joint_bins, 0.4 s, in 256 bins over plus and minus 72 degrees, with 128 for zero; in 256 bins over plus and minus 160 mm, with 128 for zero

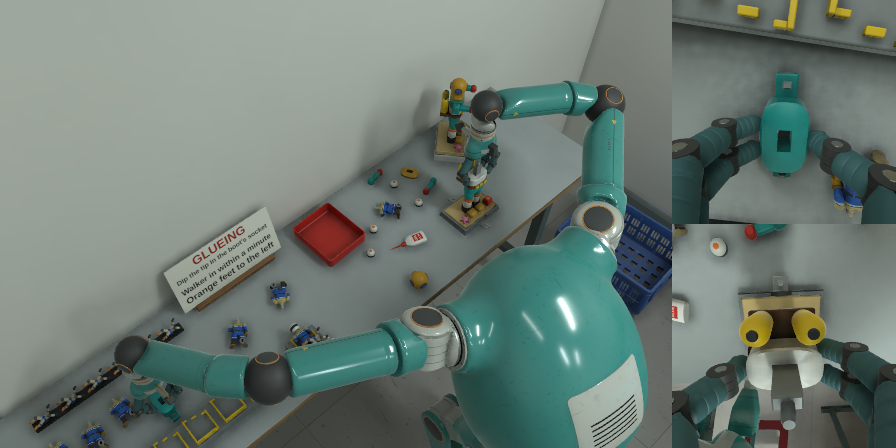R joints 122 78 -66 119 -70 100 -26, 431 -193 158, -1 -3 -100, 15 -99 3, 52, tips 0 -35 145, 12 33 146, -12 34 147. L joints 101 109 -101 56 -59 75 67, 385 733 28, 1 -1 -100, -22 97 -1, 35, tips 0 27 146, 12 -25 147, -12 -25 147. Torso joints 339. Base. Camera -365 696 1475, 52 -31 -80, -54 -84 -3

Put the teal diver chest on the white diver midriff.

127 128 128 128 127 127 128 120 128 116 130 128 139 130 128 138 130 128 128 128 128 128 128 128 37 128 122 126 128 132 127 128 132 127 128 128 128 128
